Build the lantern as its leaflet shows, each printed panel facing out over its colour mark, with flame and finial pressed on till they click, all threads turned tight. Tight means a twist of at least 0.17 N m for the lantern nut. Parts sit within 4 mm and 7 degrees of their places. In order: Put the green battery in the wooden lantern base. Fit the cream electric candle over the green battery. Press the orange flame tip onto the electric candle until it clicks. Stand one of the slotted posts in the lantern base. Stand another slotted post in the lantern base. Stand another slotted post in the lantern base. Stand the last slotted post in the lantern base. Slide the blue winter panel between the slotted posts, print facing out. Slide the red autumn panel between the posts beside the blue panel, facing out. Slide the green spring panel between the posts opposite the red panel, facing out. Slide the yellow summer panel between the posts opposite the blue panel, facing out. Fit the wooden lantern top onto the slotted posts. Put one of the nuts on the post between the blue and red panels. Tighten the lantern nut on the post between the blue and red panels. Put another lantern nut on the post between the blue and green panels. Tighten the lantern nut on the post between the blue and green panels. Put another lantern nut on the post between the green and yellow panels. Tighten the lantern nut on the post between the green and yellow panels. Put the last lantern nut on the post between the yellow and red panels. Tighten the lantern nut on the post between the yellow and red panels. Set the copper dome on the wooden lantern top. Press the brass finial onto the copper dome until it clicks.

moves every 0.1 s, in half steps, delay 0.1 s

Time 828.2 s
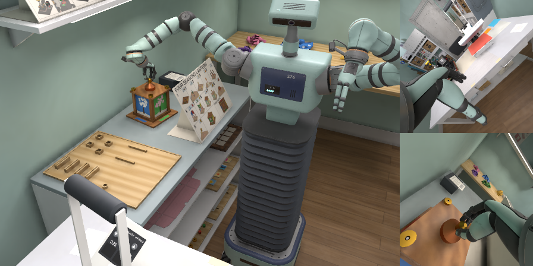C532 R435701690500600500561500579015t514525605i520552605m505552605e485626690 L601627495500600500545500589080t513510603i518411604m503410605e674619533

Rt500499500i500501500m500501500
Rt500498500i500501500m500501500
Rt500498500i500502500m500502500
Rt500498500i500502500m500502500
Rt500497500i499503500m500504500
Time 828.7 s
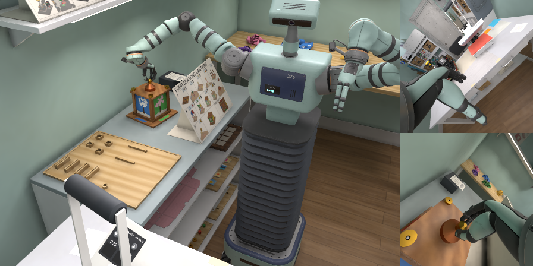C532 R435702690500600500561500579019t514522605i520555605m505555605e485626689 L601627495500600500545500589080t513510603i518411604m503410605e674619533

Rm500503500
Ri500502500
hold
Rt499500500
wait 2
R503466501e509496507
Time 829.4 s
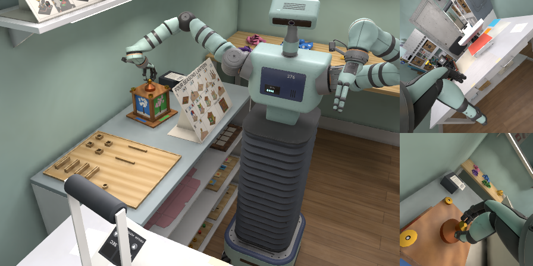C532 R435702690500600500561500579025t513520605i520558605m505558605e485626690 L601627495500600500545500589080t513510603i518411604m503410605e674619533

R503436503t500498500i500503500m500503500
R510420516t500492500i500508500m500508500
R515414531t500487500i500514500m500513500
R520422539t500485500i500515500m500515500
